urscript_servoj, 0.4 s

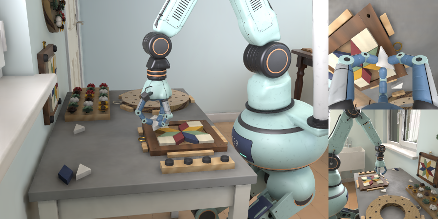R joints -3 11 127 -1 31 70, 348 21 58, 0 0 -100, 40 -91 -1, 25, tips 0 -21 133, 17 10 132, -18 10 133. Torso joints 167. Base. Camera 597 993 443, -26 -91 -32, -96 27 1
servoj([-0.0526, 0.1932, 2.2138, -0.0101, 0.5443, 1.2144])
rq_move(211)
set_thumb([0.000, -0.021, 0.133])
set_index([0.017, 0.010, 0.132])
set_middle([-0.018, 0.010, 0.133])
set_torso([0.167])
set_base([0.000, 0.000, 0.0000])

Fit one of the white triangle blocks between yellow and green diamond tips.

servoj([-0.0422, 0.2053, 2.2585, -0.0113, 0.4929, 1.2057])
rq_move(237)
set_thumb([0.000, -0.019, 0.131])
set_index([0.013, 0.007, 0.131])
set_middle([-0.014, 0.008, 0.130])
